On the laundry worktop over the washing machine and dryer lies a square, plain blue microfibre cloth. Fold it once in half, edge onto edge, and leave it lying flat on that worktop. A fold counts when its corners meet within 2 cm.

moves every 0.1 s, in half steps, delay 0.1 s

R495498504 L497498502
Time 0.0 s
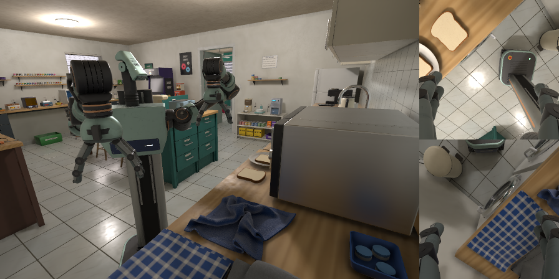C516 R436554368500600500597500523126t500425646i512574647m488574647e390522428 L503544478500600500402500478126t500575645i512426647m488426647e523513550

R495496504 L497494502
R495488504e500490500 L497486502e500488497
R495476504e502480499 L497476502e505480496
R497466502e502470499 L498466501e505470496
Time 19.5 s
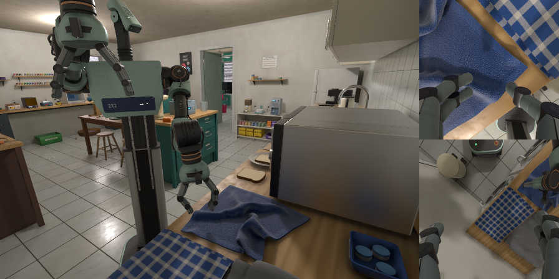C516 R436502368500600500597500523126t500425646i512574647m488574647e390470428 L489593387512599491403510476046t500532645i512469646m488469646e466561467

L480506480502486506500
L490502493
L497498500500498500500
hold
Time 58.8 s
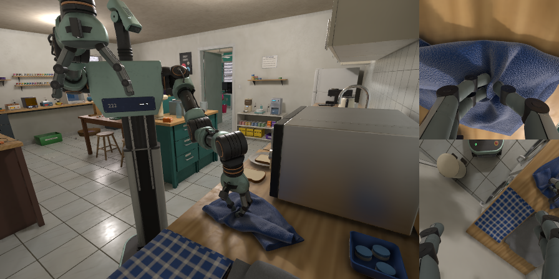C516 R436502368500600500597500523126t500425646i512574647m488574647e390470428 L519600393510598515417500556003t500512647i512493647m488492648e487549460

hold
Lm500510496
L497496502
hold
hold
hold
L498496504
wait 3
L498496501
hold
L497496502
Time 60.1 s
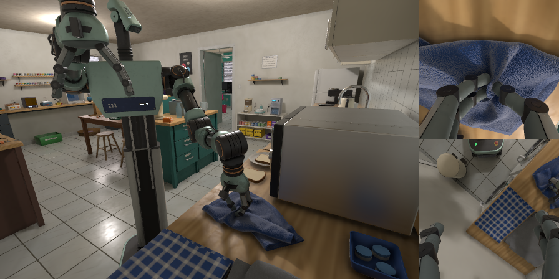C516 R436502368500600500597500523126t500425646i512574647m488574647e390470428 L519600393510598515417500556003t500512647i512493647m488492648e487549460

hold
L497496502
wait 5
L499496506502506499500
L502494513505514494500
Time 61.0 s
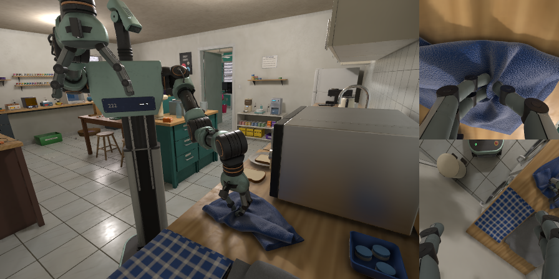C516 R436502368500600500597500523126t500425646i512574647m488574647e390470428 L519599394510598515417500556002t500512647i512493647m488492648e487549460

L504494519510522490500
L505492521513528488500
L507492522512530486500
L507494522512530486500
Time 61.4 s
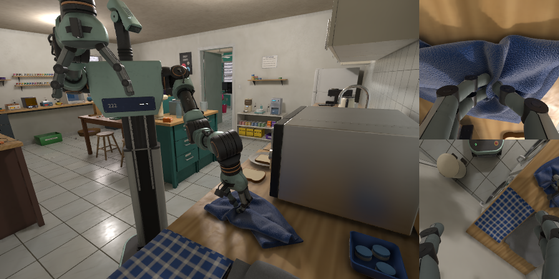C516 R436502368500600500597500523126t500425646i512574647m488574647e390470428 L521598398522596519430501572002t500512647i512494647m488492648e484552462

L507494522513528488500
L505494521512526489500
L503494515508520491500
L500496510
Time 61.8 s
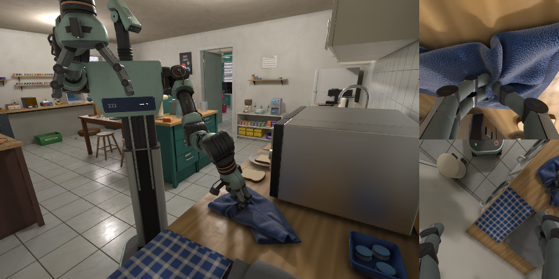C516 R436502368500600500597500523126t500425646i512574647m488574647e390470428 L523598401532592522444500583001t500512646i512494647m488493648e482555464

hold
hold
hold
L500484503
L502472506502500499500
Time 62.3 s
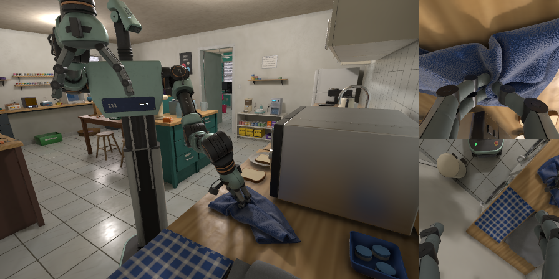C516 R436502368500600500597500523126t500425646i512574647m488574647e390470428 L523597402534591522446500584001t500512646i512494647m488493648e481555465

L508466511502506496500
L512470516502510493500
L514480522506514491500
L515488524507518490500
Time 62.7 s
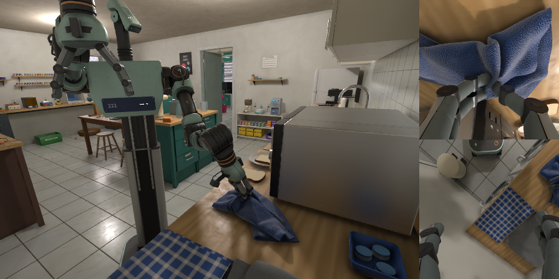C516 R436502368500600500597500523126t500425646i512574647m488574647e390470428 L526591405539589522451500587001t500512646i512494647m488493647e482557467

L511494514504512492500
L502496506502504496500
hold
hold
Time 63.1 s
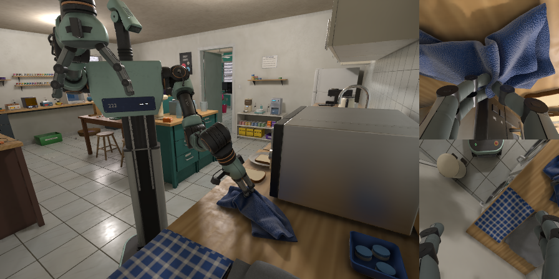C516 R436502368500600500597500523126t500425646i512574647m488574647e390470428 L528590406544587521456500590001t500512646i512494647m488493647e482558469

hold
L487500490498496504500
L476502478494492509500
L467508469492490513500
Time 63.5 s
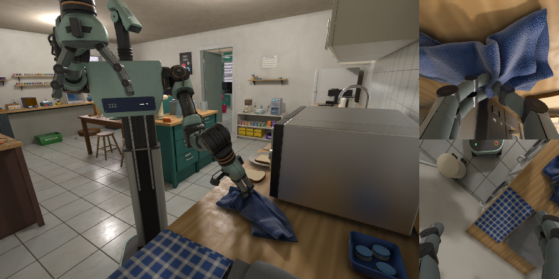C516 R436502368500600500597500523126t500425646i512574647m488574647e390470428 L527591405541589521454500589001t500512646i512494647m488493647e481558468

L465514469492488513500
L469516471492488513500
L476514478493490510500
L484508489495494506500t500491496i500505497m500506497
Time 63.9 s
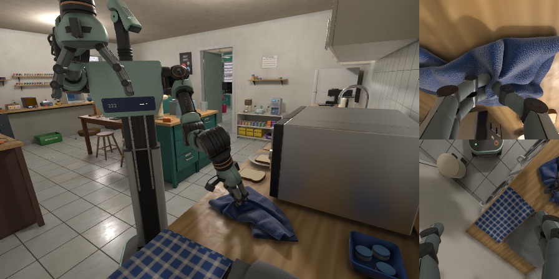C516 R436503368500600500597500523126t500425646i512574647m488574647e390470428 L520595398530593520446500584001t500512646i512494647m488493647e480553462

L493502498t500497498i500500499m500500499
Lt500500499i500496499m500497499
Li500496499m500497499
Lt500500499i500496499m500497499
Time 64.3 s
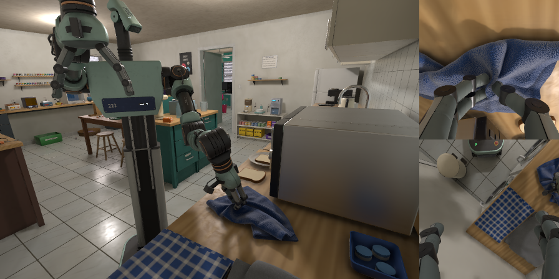C516 R436502368500600500597500523126t500425646i512574647m488574647e390470428 L519595397529594519445500584005t500512646i512490647m488490647e480553462

hold
Li500499500
hold
Lt500498499i500501500m500501500
Lt500494498i500504499m500504499
Lt500493497i500505498m500505498
Lt500497499i500502499m500502499
Lt500503500i500497500m500498500
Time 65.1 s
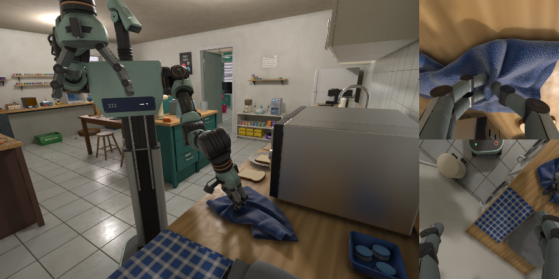C516 R436502368500600500597500523126t500425646i512574647m488574647e390470428 L519595397529594519445500584004t500510645i512490646m488489646e480553462

Lt500507501i500494501m500495501
Lt500507501m500495501
hold
hold
hold
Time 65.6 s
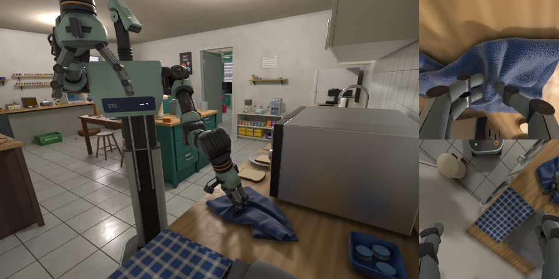C516 R436502368500600500597500523126t500425646i512574647m488574647e390470428 L519595397529594519445500584016t500517646i512485646m488484647e480553462

Lt500499500
L497496502t500499500
L497490502
L498486504
L500488503
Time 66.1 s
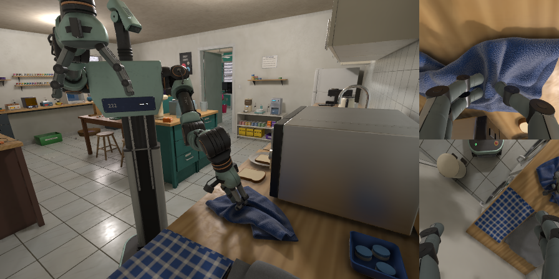C516 R436502368500600500597500523126t500425646i512574647m488574647e390470428 L519594397529594519445500584016t500517646i512484647m488484647e480553462

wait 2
Lt500499500i500501500m500501500
Lt500495500i500505500m500505500
Lt500495500
Lt500495500i500505500m500506500
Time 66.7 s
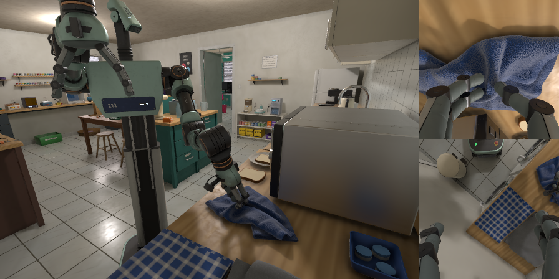C516 R436502368500600500597500523126t500425646i512574647m488574647e390470428 L519594397529594519445500584011t500514646i512487647m488486647e481553462

Lt500495500i500505500m500506500
Lt500495500i500505500m500506500
Lt500495500i500505500m500506500
Lt500494500i500506500m500506500
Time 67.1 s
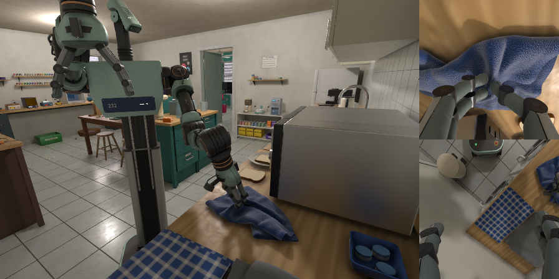C516 R436502368500600500597500523126t500425646i512574647m488574647e390470428 L519594397529594519445500584001t500510646i512491647m488492647e481553462

Lt500493499i500506499m500507499
Lt500498499i500507499m500507499
Lt500493497i500506498m500507497
Lt500489495i500508496m500509496
Lt500485493i500510495m500511494
Lm500511495
Lt500486494
L499492506500502500500
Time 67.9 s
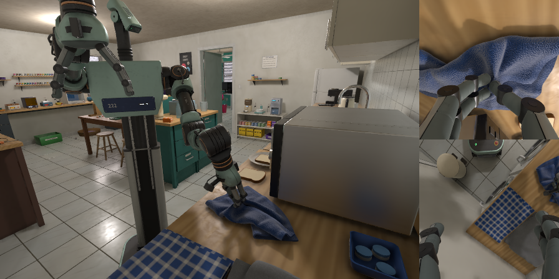C516 R436502368500600500597500523126t500425646i512574647m488574647e390470428 L519594397529594519445500584000t500509647i512494648m488495648e481553462

L502484509500506497500
L506478511502508496500
L507476512504510495500
L506480511
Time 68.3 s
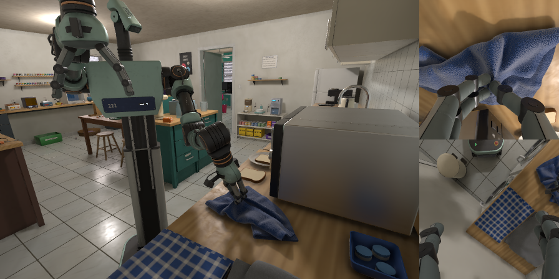C516 R436502368500600500597500523126t500425646i512574647m488574647e390470428 L520591398531593518449500586000t500509647i512494648m488495648e481554463

hold
L500496503500502500500
L498498501
hold
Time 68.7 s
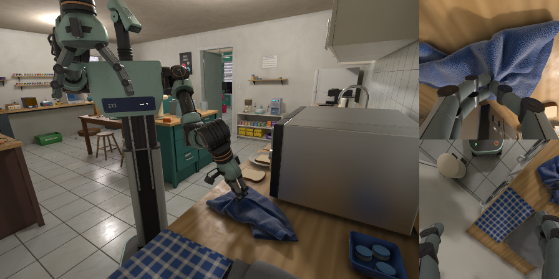C516 R436502368500600500597500523126t500425646i512574647m488574647e390470428 L521589399533593518452500588000t500509647i512494648m488495648e481554463

hold
L503498508500502497500
L512498516501506494500
L518500524502510493500
L523498528504512492500
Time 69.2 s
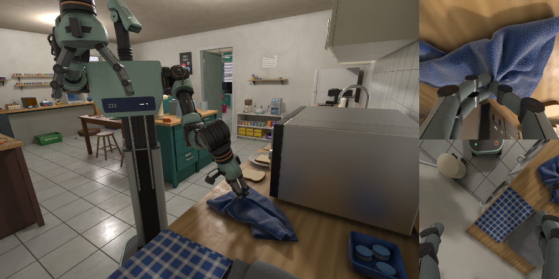C516 R436502368500600500597500523126t500425646i512574647m488574647e390470428 L522589400535592518453500589000t500509647i512494648m488495648e481555465

L523500528506514491500
L523500528504514492500
L520500527504512492500
L518498524504510492500
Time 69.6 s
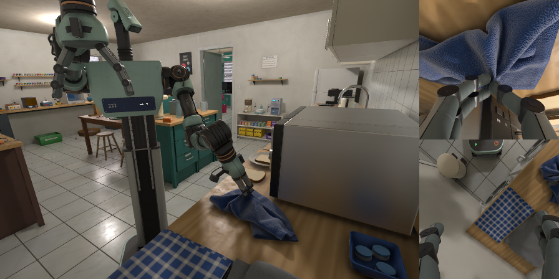C516 R436502368500600500597500523126t500425646i512574647m488574647e390470428 L528590406542589517462500593000t500509647i512494648m488495648e483559470

L512498516502508493500
hold
L498498501500500500500
hold
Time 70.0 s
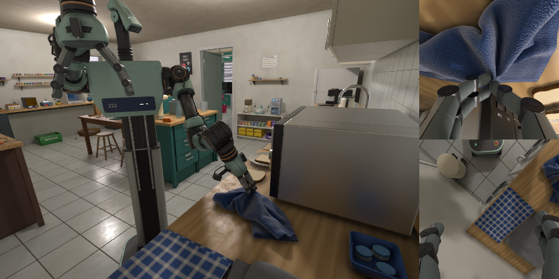C516 R436502368500600500597500523126t500425646i512574647m488574647e390470428 L531590409546587516468500595000t500509647i512494648m488495648e484561474

L497496502
hold
hold
L498498501
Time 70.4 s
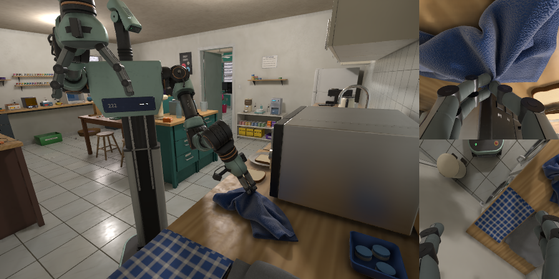C516 R436502368500600500597500523126t500425646i512574647m488574647e390470428 L531590409546587516467500595000t500509647i512494648m488495648e484561474

L497504500
L496510498i500509496m500510495
L496512498t500491496i500505497m500506497
L496508498t500500497i500498498m500498498
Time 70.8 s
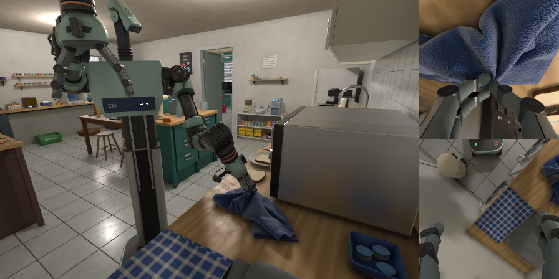C516 R436502368500600500597500523126t500425646i512574647m488574647e390470428 L531592409546587516467500595000t500509647i512494648m488494648e483561474

L497500500t500506498i500493499m500492498
L498494501t500501499i500498500m500498499
L497488502t500508500i500490500m500490500
L497484502497500500500t500505500i500495500m500494500
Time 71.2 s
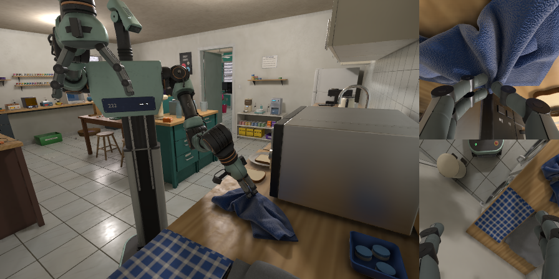C516 R436502368500600500597500523126t500425646i512574647m488574647e390470428 L531592408546587516467500595006t500512645i512489647m488489647e483561473

L497474502491504502500t500512500i500488500m500487500
L496468505485508503500t500517500i500483500m500483500
L490470507483512507500
L484476509484516512500i500491500
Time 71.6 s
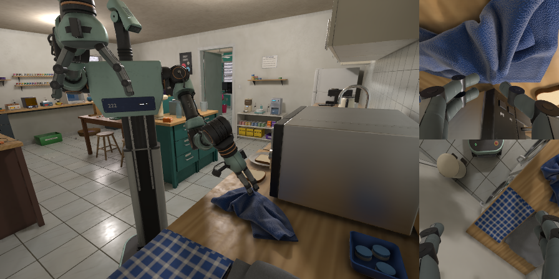C516 R436503368500600500597500523126t500425646i512574647m488574647e390470428 L530587408545589507471506596035t500527645i512475647m488475647e485562476

L476486511487520517500t500503500
L468494511489524523500
L464500512491524524500
L464500512492524523500
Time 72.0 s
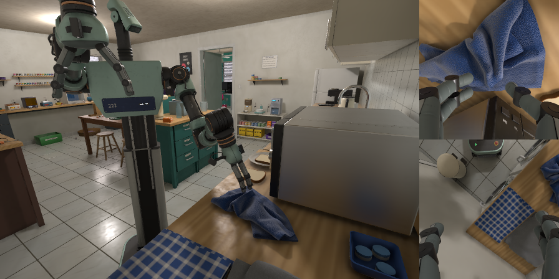C516 R436502368500600500597500523126t500425646i512574647m488574647e390470428 L524585410530595492487513598046t500532645i512470647m488469646e492564486

L466500511492524523500
L468500511493520520500
L476498511495516516500
L482498506497510512500
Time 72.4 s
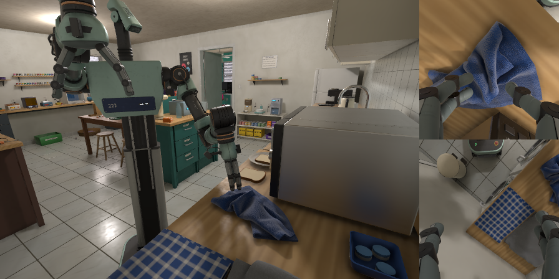C516 R436502368500600500597500523126t500425646i512574647m488574647e390470428 L517586412514598484500517599046t500532645i512470647m488469646e498564492

L490498503498506507500
hold
hold
hold
L504508505500490497500t500495500i500505500m500505500
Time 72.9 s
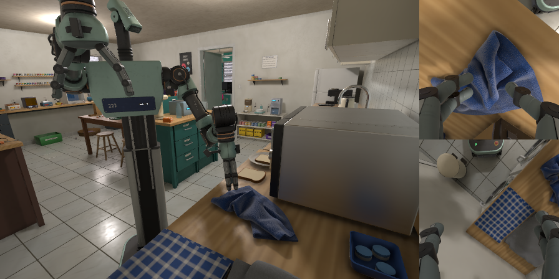C516 R436503368500600500597500523126t500425646i512574647m488574647e390470428 L516586412510598482502518598046t500532645i512470647m488469646e499563494

L510520507500480493500
L510528507500476490500t500495500i500505500m500505500
L510528507501476492500t500495500i500504500m500505500
L506528505501484494500t500497500m500502500
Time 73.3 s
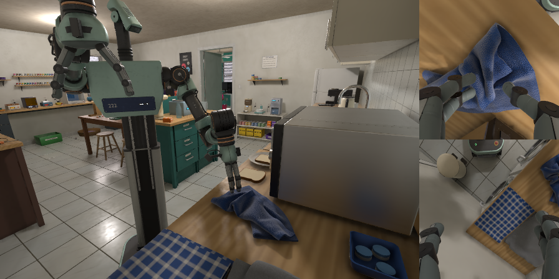C516 R436502368500600500597500523126t500425646i512574647m488574647e390470428 L518590413516597484491518598037t500527645i512474647m488473646e497565494

L504524505t500498500m500502500
L501522504t500497500i500502500m500502500
L500520503i500503500m500503500
L497512500t500495500i500505500m500505500
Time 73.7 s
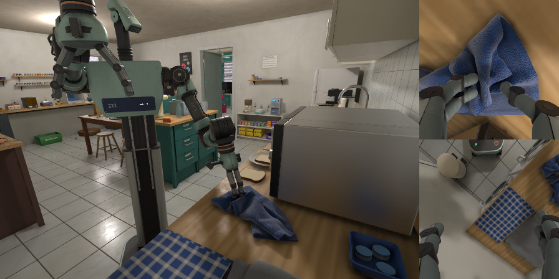C516 R436502368500600500597500523126t500425646i512574647m488574647e390470428 L520596414520597486485518597029t500523645i512477647m488477646e494566496

L498502497t500495500i500505500
Lt500495500i500505500m500505500
L499498498t500495500i500505500m500505500
L499498498t500495500i500505500m500505500
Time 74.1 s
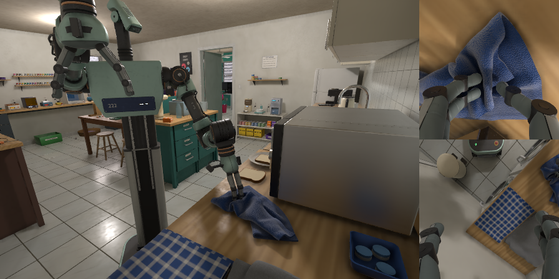C516 R436502368500600500597500523126t500425646i512574647m488574647e390470428 L520598413519597485485518597019t500518645i512482647m488481646e494567496

L499498498t500495500i500505500m500505500
L499496498t500495500i500505500m500505500
L499496498t500495500i500505500m500505500
Lt500495500i500505500m500505500
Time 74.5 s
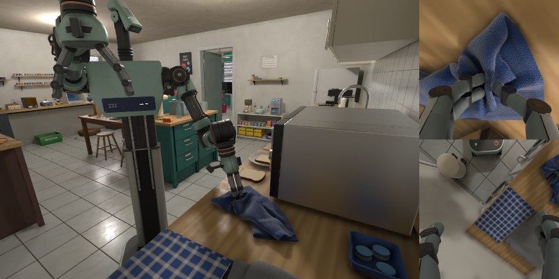C516 R436502368500600500597500523126t500425646i512574647m488574647e390470428 L520598412519597485485518597006t500512645i512488647m488488647e493566495

Lt500495500i500505500m500505500
Lt500495500i500506500m500506500
Li500507499m500506499
Lt500498499i500508499m500508499
Li500509498m500508498
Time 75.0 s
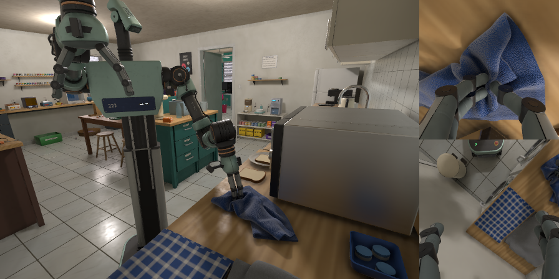C516 R436502368500600500597500523126t500425646i512574647m488574647e390470428 L520598412519597485485518597002t500510647i512492648m488491648e493566495

Li500504498m500509498
L498496501t500492497i500506497m500505498
L496488498500508500500t500488495i500508496m500506496
L495480494500516503500t500485494i500510495m500509495
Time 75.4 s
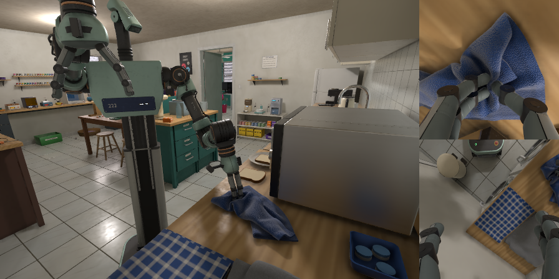C516 R436502368500600500597500523126t500425646i512574647m488574647e390470428 L520597412519597485487517598001t500511647i512493648m488493648e494566494

L497474492499520506500
L497476492501518504500
L496486495500510503500i500510496
L497494500
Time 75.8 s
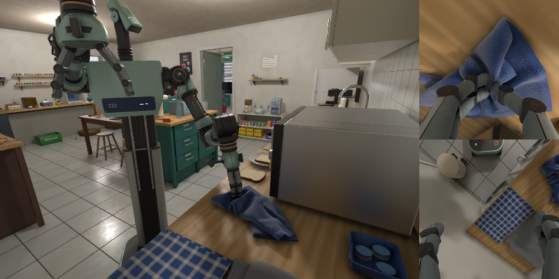C516 R436502368500600500597500523126t500425646i512574647m488574647e390470428 L520593410514598483498517598000t500510647i512493648m488493648e496564493

hold
hold
L497492490502516496500
L498488477504530495500
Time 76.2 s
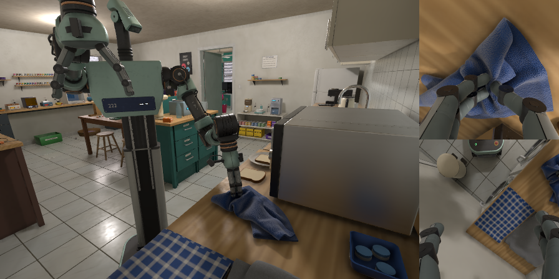C516 R436502368500600500597500523126t500425646i512574647m488574647e390470428 L520593409514597483502517599000t500510647i512493648m488493648e496564492

L499488471505536494500
L497488472505536494500
L495488474505538494500m500509496
L494488475506538495500
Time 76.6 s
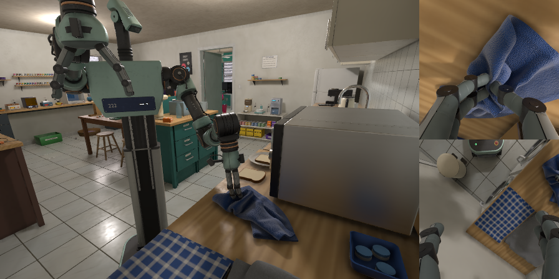C516 R436503368500600500597500523126t500425646i512574647m488574647e390470428 L520591403514598483529512595000t500510647i512493648m488493647e494563485

L494488475506538495500
L494490475505538494500
L491492474505538494500
L491490477505538494500
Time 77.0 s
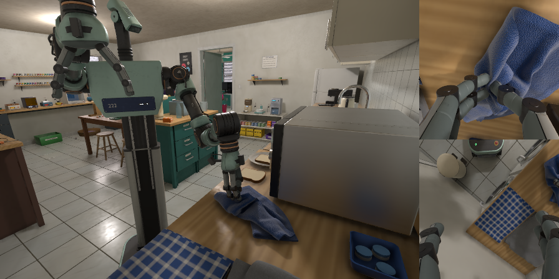C516 R436502368500600500597500523126t500425646i512574647m488574647e390470428 L519589397513598484556507583000t500510647i512493648m488493647e491560478

L490492480505538496500
L490492480505538496500
L489492481506538495500
L487494482506538495500
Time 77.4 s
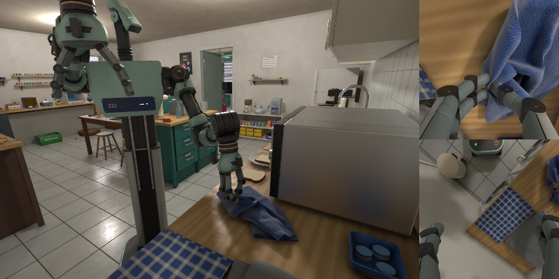C516 R436502368500600500597500523126t500425646i512574647m488574647e390470428 L517588393512598484574502567000t500510647i512493648m488493647e490559475

L485494483505538496500
L487494485505538496500
L486496488505538496500
L486498488505538496500
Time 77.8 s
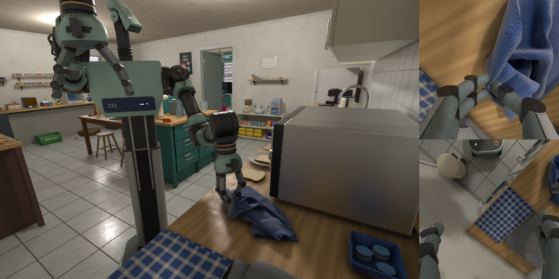C516 R436502368500600500597500523126t500425646i512574647m488574647e390470428 L514587389510598485591497540000t500510647i512493648m488493647e487557470

L484498489505538496500
L483498490504538499500
L482498489506538501500
L482498489506540501500
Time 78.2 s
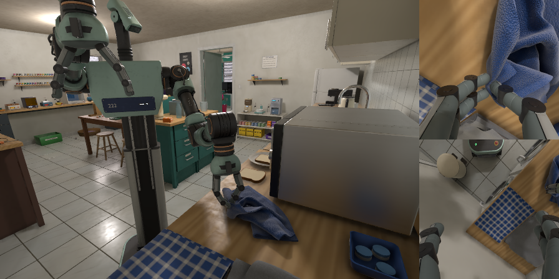C516 R436502368500600500597500523126t500425646i512574647m488574647e390470428 L511588386507599487599495513000t500510647i512493648m488494647e486555467

L480498490504538502500
L480498490505538504500
L480500490505538504500
L480500490504538505500
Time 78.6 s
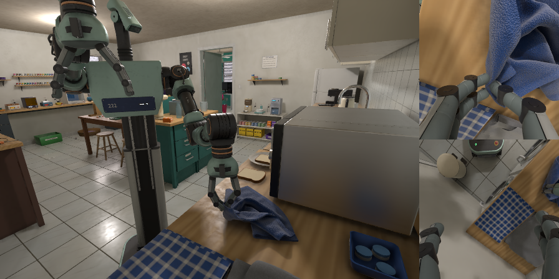C516 R436502368500600500597500523126t500425646i512574647m488574647e390470428 L507588383501599490599497484000t500509647i512493648m488494647e485552463

L478502491505538506500
L477502492503538508500
L476500491503538508500
L477502492503538508500
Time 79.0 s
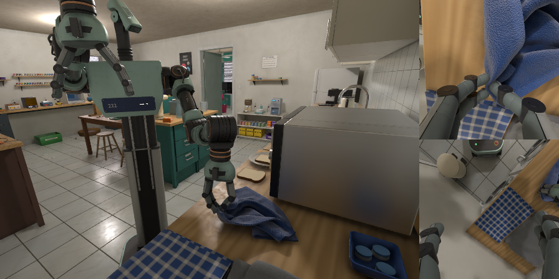C516 R436502368500600500597500523126t500425646i512574647m488574647e390470428 L503589381494600493590503457000t500509647i512493648m488494647e484549460

L477502492502538509500
L477504492500538510500
L474504492500536510500
L474504492498536511500
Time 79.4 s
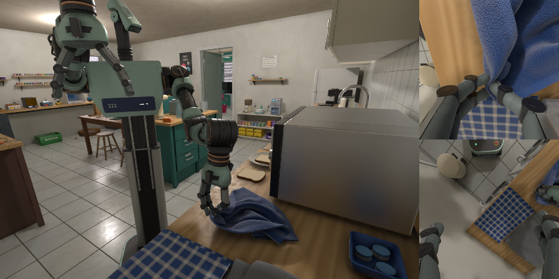C516 R436502368500600500597500523126t500425646i512574647m488574647e390470428 L498590379485599497575509434000t500509647i512493648m488494647e483546456

L475504493498536511500
L478504497498532511500
L484502499499520506500
hold
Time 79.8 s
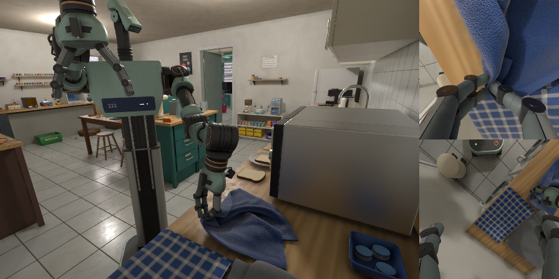C516 R436502368500600500597500523126t500425646i512574647m488574647e390470428 L494592378478598501558514419000t500509646i512493648m488494647e483543454

hold
hold
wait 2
L494502512495488504500
L491506522490478507500
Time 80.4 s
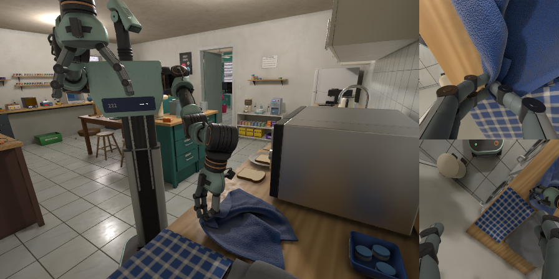C516 R436502368500600500597500523126t500425646i512574647m488574647e390470428 L493592378478598500558513420000t500509646i512493648m488494647e483545455

L491508529487472510500
L491508529487470510500
L489510528487470510500
L487510527487472512500
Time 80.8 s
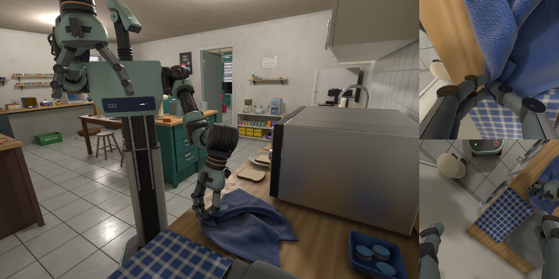C516 R436502368500600500597500523126t500425646i512574647m488574647e390470428 L492594383473595486573511432000t500509647i512493648m488493647e485556468

L487510527488472514500
L489508526489472516500
L491508524489474516500
L489508523491476514500
